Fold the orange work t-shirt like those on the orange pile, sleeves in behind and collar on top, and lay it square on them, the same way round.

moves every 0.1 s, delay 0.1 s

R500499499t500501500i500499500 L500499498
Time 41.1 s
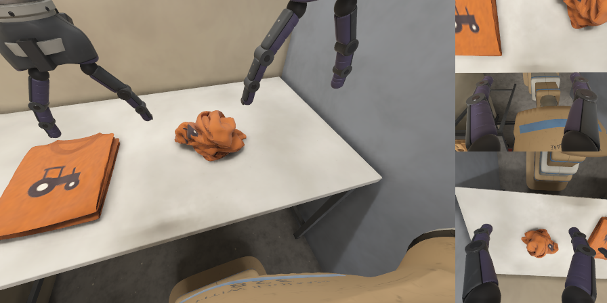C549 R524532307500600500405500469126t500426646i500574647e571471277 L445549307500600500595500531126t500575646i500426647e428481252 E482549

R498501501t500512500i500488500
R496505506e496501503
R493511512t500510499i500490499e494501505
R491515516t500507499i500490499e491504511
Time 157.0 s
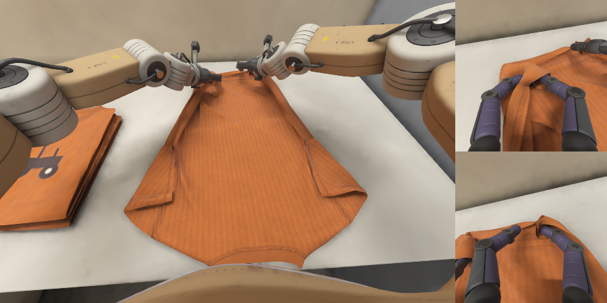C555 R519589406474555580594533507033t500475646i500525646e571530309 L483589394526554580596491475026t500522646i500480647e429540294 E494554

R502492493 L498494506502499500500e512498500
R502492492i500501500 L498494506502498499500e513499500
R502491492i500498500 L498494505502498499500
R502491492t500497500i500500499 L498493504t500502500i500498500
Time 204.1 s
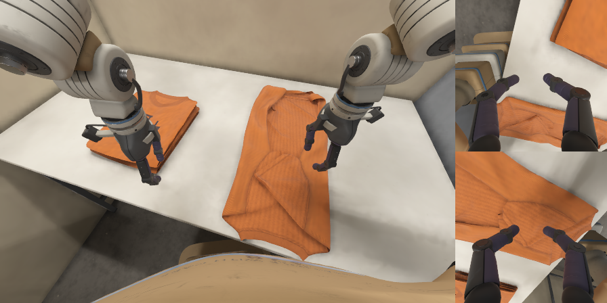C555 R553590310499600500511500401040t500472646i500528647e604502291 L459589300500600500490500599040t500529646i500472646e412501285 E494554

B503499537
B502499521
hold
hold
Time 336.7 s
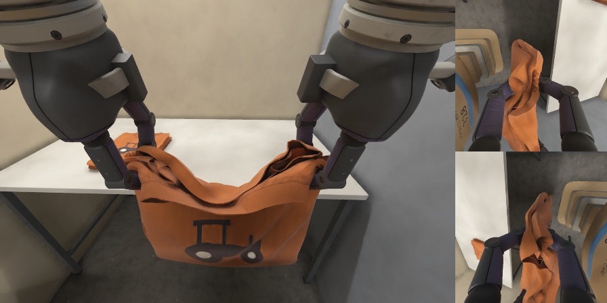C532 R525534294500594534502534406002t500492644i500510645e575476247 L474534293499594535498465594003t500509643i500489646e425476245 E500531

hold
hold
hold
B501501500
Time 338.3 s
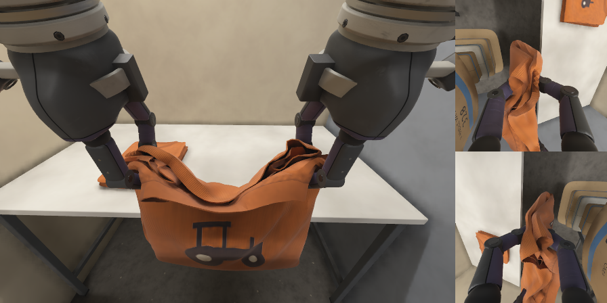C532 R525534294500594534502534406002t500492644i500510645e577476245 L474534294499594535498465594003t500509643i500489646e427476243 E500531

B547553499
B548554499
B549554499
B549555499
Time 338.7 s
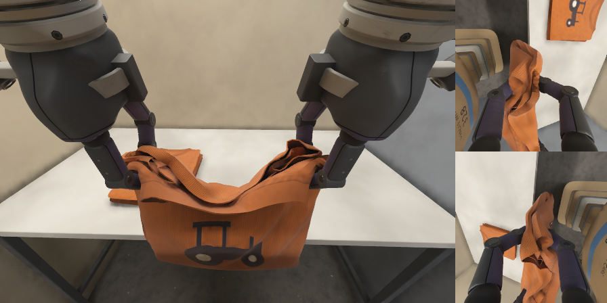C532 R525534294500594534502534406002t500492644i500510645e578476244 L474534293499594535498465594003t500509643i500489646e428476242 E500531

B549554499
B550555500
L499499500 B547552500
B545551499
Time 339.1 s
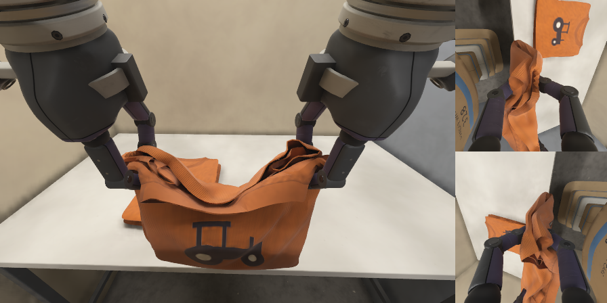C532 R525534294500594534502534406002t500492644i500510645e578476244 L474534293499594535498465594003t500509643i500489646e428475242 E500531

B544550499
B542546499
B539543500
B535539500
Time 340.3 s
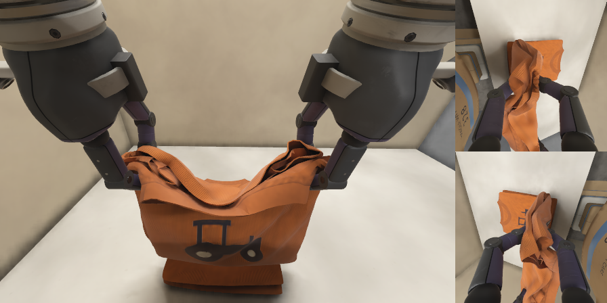C532 R525534294500594534502534406002t500492644i500510645e576476246 L474534293500594535498465594003t500509643i500489646e426475244 E500531

hold
hold
hold
hold
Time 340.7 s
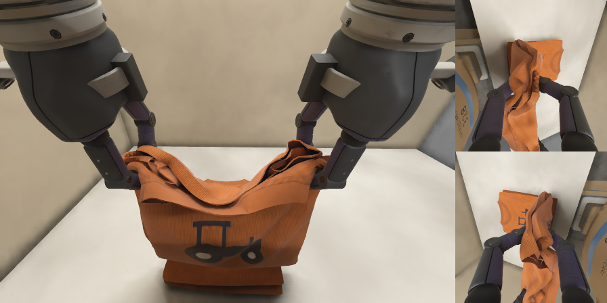C532 R525534294499594534502534406002t500492644i500510645e575476247 L474534293499594535498465594003t500509643i500489646e425476245 E500531

hold
hold
hold
hold
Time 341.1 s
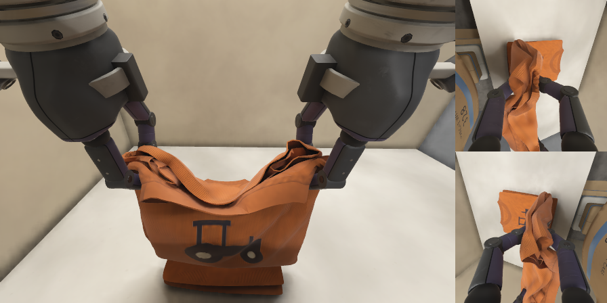C532 R525534294499594534502534406002t500492644i500510645e575476247 L474534293499594535498465594003t500509643i500489646e425476245 E500531

hold
hold
E500511
E500532
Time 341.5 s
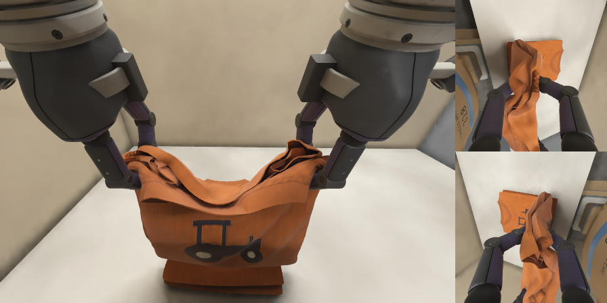C532 R525534294499594534502534406002t500492644i500510645e575476247 L474534293499594535498465594003t500509643i500489646e425475245 E500532

E500553
E500558
E500543
hold
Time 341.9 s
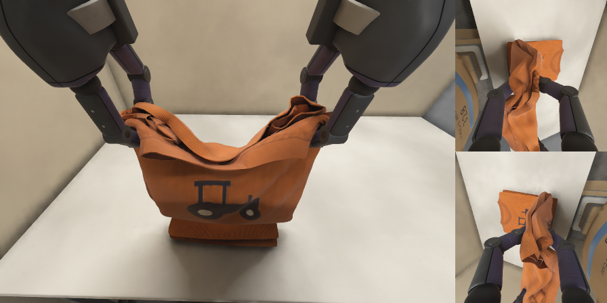C543 R525530295499594534501534406002t500492644i500510645e575471249 L474530295499594535498465594003t500509643i500489646e425471246 E500543

hold
hold
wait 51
R500499498 L499499498
R499500497 L499500497
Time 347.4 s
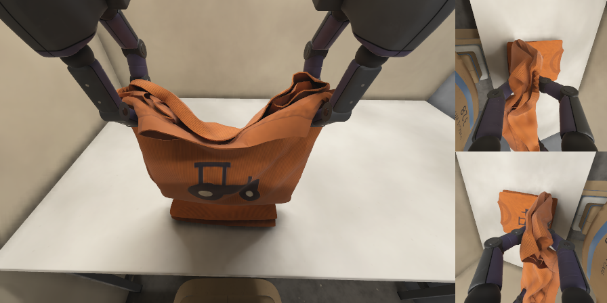C546 R525529296499594534501534406002t500492644i500510645e575470249 L474529295499594535498465594003t500509643i500489646e425470247 E500546

R499501495500501500500 L497501496500501500500
R498502493499501500500 L496502494499501500500
R498503491499501500500 L495503493499502500500
R498504490499501500500 L495504492499502500500
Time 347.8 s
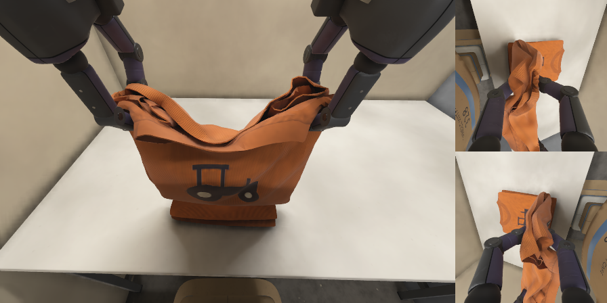C546 R524529294500594534501534406002t500492644i500510645e575470249 L473529294500594534499466594003t500509643i500489646e423470247 E500546

R498505490499501500500 L495505493499501500500
R498506492499501500500 L496505493498501500500
R498507494498501500500 L497506495498501500500
R499507496 L498507497498501500500
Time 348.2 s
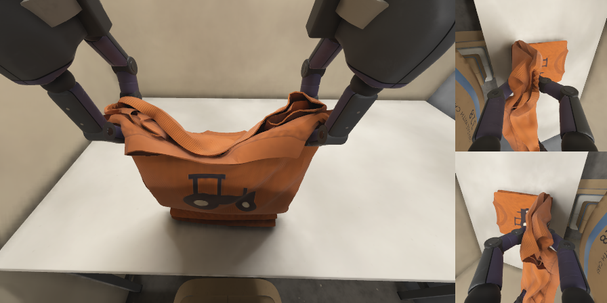C546 R523532291500594533499533406002t500492644i500510645e576470250 L471532292501595533501467595003t500509643i500489646e419471248 E500546

R500507497498500500500 L499508498
R500506499498500500500 L500506498498500500500
R500505499 L501504498
R501503499 L501502499
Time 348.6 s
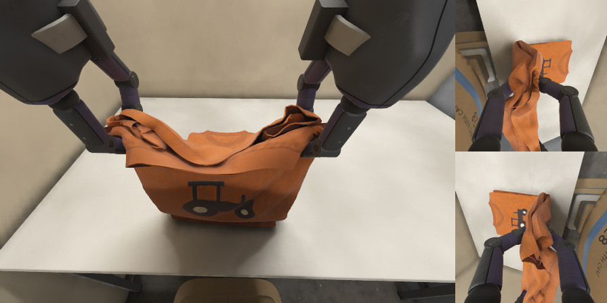C546 R523535290500595530499530405002t500492644i500510645e576471253 L471535291501595530502470595003t500509643i500489646e418472250 E500546

hold
hold
hold
L500499499
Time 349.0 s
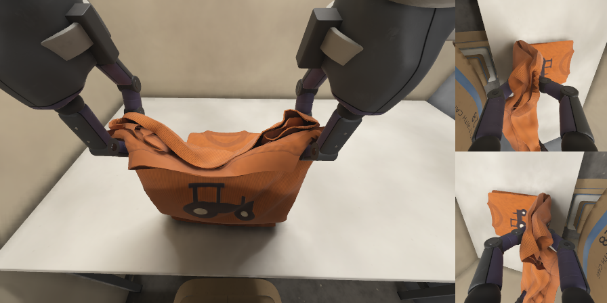C546 R523537290500595530499530405002t500492644i500510645e576472253 L471536291501596529501471596003t500509643i500489646e418472251 E500546

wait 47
R500499500 L500499500
R500499501 L500499501
R500500503499500500500 L500500504
R500501506 L500501506499500501500
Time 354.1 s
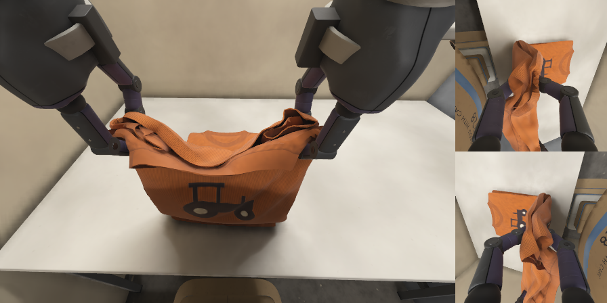C546 R523537291500596530499530404002t500492644i500510645e576472254 L471537292501596529501471596003t500509643i500489646e418472251 E500546

R500502508499500500500 L500502508
R501502509499500500500 L500502509499500500500
R501503510499500500500 L501503510499500500500
R500503510499500500500 L501504510499500500500
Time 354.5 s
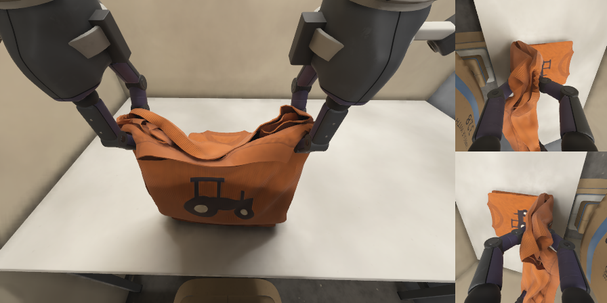C546 R523538295500596528499528404002t500492644i500510645e575472256 L471538295500596528501472596003t500509643i500489646e419473254 E500546

R500504511498500500500 L501504511499500500500
R500504510 L500504511498500500500
R501505510499500500500 L500505510
R501505510498500501500 L500505510499500500500
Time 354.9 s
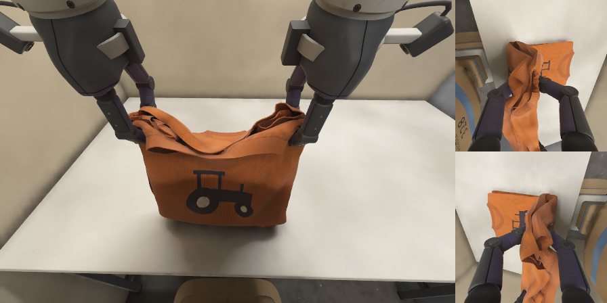C546 R523540299501597525499525403002t500492644i500510645e574474259 L471540301500597525501475597003t500509643i500489646e421474257 E500546

R501506510 L500505510498500500500
R500507511498500500500 L501506510
R500507510 L501507510498501500500
R500507509498500500500 L500507510
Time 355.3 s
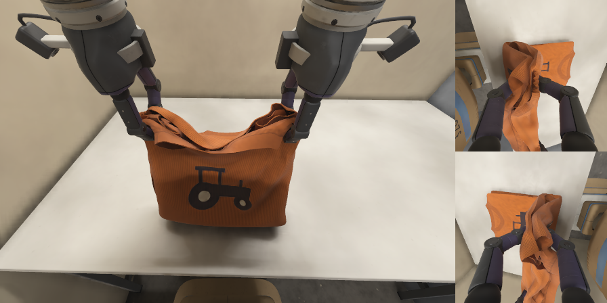C546 R523543304500598522498522402002t500492644i500510645e573476263 L471543305500597523502477597003t500509643i500489646e422475261 E500546

R501507509498500500500 L500507509498500500500
R501507510498500500500 L500508509
R500508510 L500507509498500500500
R500508509498500500500 L500507510498500500500
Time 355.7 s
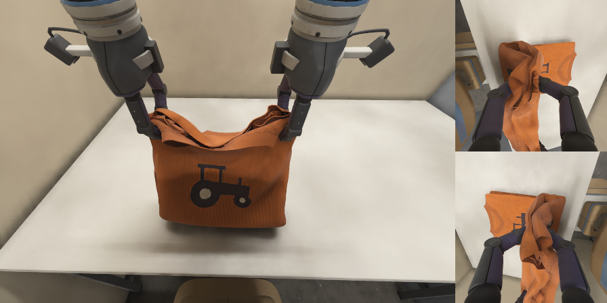C546 R523547309500598519498519402002t500492644i500510645e571478266 L471547310500598520502480598003t500509643i500489646e424477265 E500546

R501508509498500500500 L500507510498500500500
R501508510498500500500 L501508509498500500500t500472482
R501508510498500500500 L501508509498500500500
R500508509 L500508510
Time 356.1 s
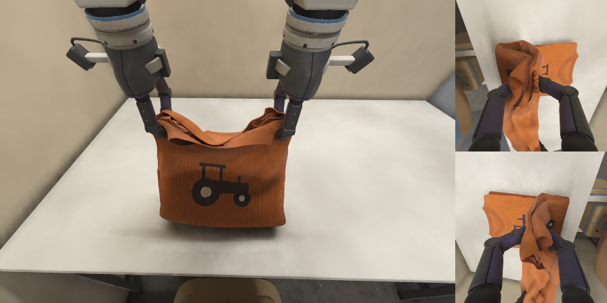C546 R524551313501599516498516401002t500492644i500510645e569480270 L471551314500599516502484599003t500509643i500489646e426480268 E500546

R500508509499500501500 L500509510499500500500
R500508509498500501500 L500508509498500500500
R501508509498500500500 L500509509498500501500
R501509509498500500500 L500509510498500500500
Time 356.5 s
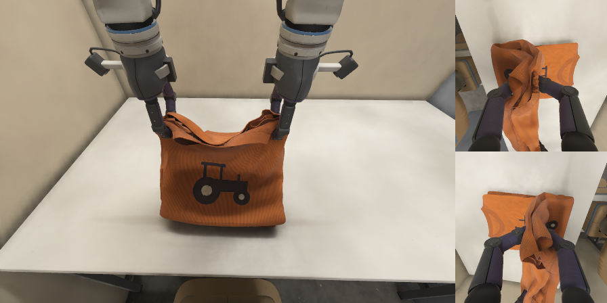C546 R523555318500599513498513401002t500492644i500510645e568483274 L471555319500599513502487599003t500508643i500489646e428482272 E500546

R500509509498500500500 L501509509498500500500
R500508510498500500500 L501508509498500500500
R500507508 L500507508
R501506507499500500500 L500506507499500500500
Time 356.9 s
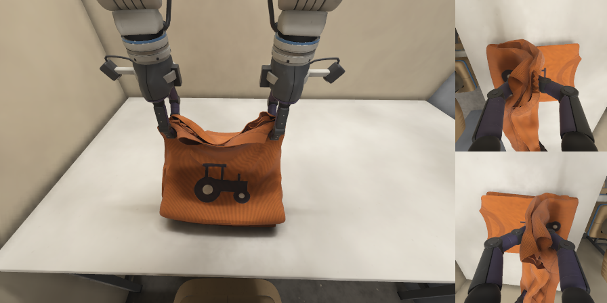C546 R524559322500600509498509400002t500492644i500510645e565486277 L471559323500600510501490600003t500508643i500489646e431485276 E500546

R500504504 L500504504
R500502502 L500502502
R500501500500500500500 L500500500500500500500
hold
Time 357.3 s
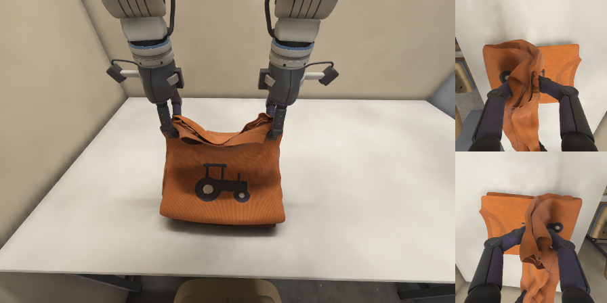C546 R524561324500600509498509400002t500492644i500510645e564487278 L471562325500600509502491600003t500508643i500489646e433487277 E500546

hold
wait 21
R501503499498500500500 L500504499498500500500
R501508498497500500500 L500509498497500500500
R500512498497500500500 L500512498497501500500
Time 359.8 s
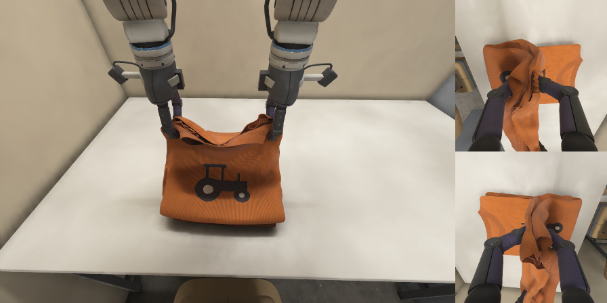C546 R524563324500600507498507400002t500492644i500510645e564488279 L471563325500600507501493600003t500508643i500489646e433487278 E500546

R500511498497500500500 L500510498497501500500
R500506498 L500506498
hold
hold
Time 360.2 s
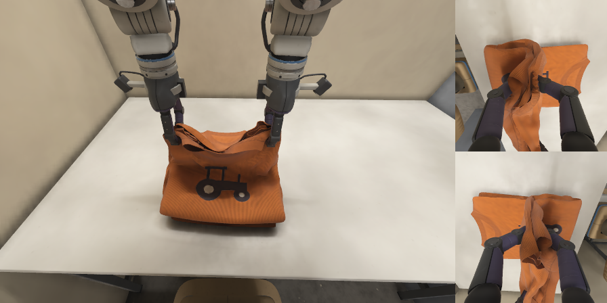C546 R524567324500600503498503400002t500492644i500510645e563490281 L471567325500600504502496600003t500508643i500489646e433490280 E500546

hold
hold
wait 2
B501500500
B506500500
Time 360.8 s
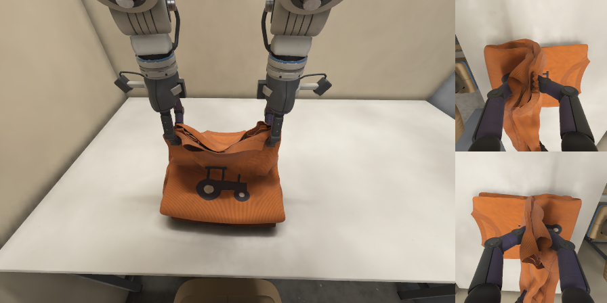C546 R524567324500600504498504400002t500492644i500510645e563490281 L471567325500600504502496600003t500508643i500489646e433490280 E500546

B515500500
B524499500
B530499500
B531499500
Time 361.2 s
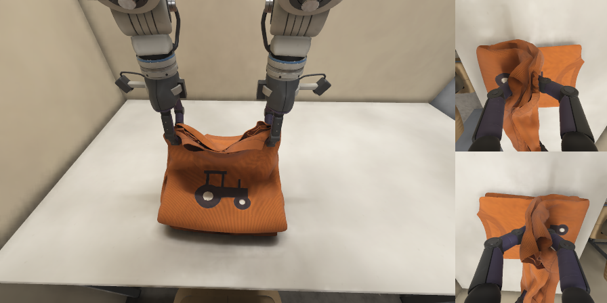C546 R524567325500600504498504400002t500492644i500510645e563491282 L471567325500600504502496600003t500508643i500489646e434490282 E500546

B526499500
B518499500
hold
hold
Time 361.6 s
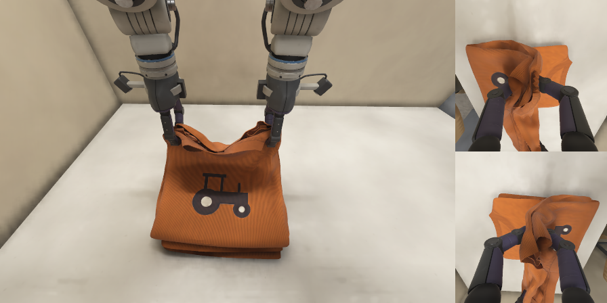C547 R524567323500600503498503400002t500492644i500510645e563490280 L471567324500600504502496600003t500508643i500489646e433490279 E500546

hold
hold
hold
hold
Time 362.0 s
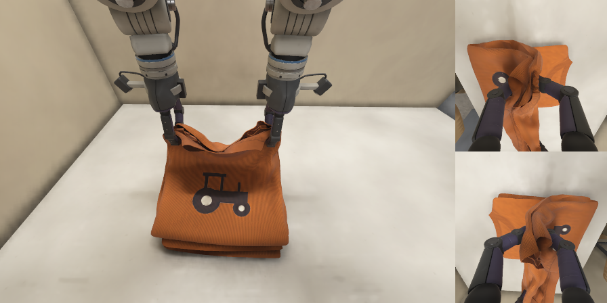C546 R524567324500600504498504400002t500492644i500510645e563490282 L471567325500600504502496600003t500508643i500489646e433490281 E500546

hold
hold
hold
hold
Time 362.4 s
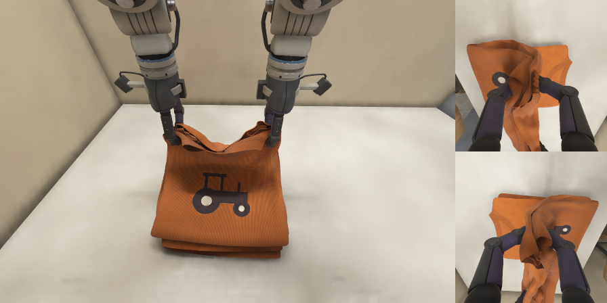C546 R524567324500600504498504400002t500492644i500510645e563490281 L471567325500600504502496600003t500508643i500489646e433490280 E500546

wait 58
R500500499 L500500499
R500501500 L500501500
R500504502499500500500 L500504502499500500500
R500506503 L500506503
R500508505499500500500 L500508504499500500500
